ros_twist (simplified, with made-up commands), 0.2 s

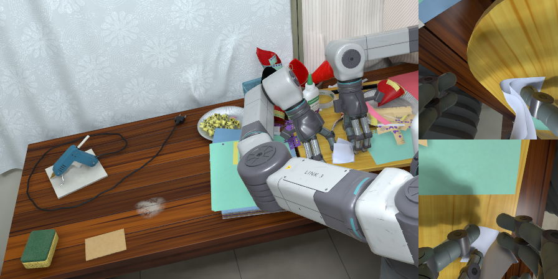R 380 -223 64, -25 24 -94, -71 61 35, 17, tips 0 -18 145, 12 17 146, -12 17 146. L 417 -151 52, -59 4 -81, 10 -99 -13, 69, tips 0 44 145, 12 -42 147, -12 -42 147. Camera 24 723 917, 53 -58 -62, -80 -58 -14

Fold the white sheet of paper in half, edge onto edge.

right_twist: {linear: {x: 0.028, y: -0.012, z: 0.000}, angular: {x: 0.24, y: 0.26, z: -0.57}}
right_gripper: {position: 0.013}
right_thumb: {thumb_x: 0.000, thumb_y: 0.003, thumb_z: 0.005}
right_index: {index_x: 0.000, index_y: -0.008, index_z: 0.005}
right_middle: {middle_x: 0.000, middle_y: -0.008, middle_z: 0.005}
left_twist: {linear: {x: 0.000, y: 0.000, z: 0.000}, angular: {x: 0.00, y: 0.00, z: 0.00}}
left_gripper: {position: 0.076}
left_thumb: {thumb_x: 0.000, thumb_y: 0.000, thumb_z: 0.000}
left_index: {index_x: 0.000, index_y: 0.000, index_z: 0.000}
left_middle: {middle_x: 0.000, middle_y: 0.000, middle_z: 0.000}
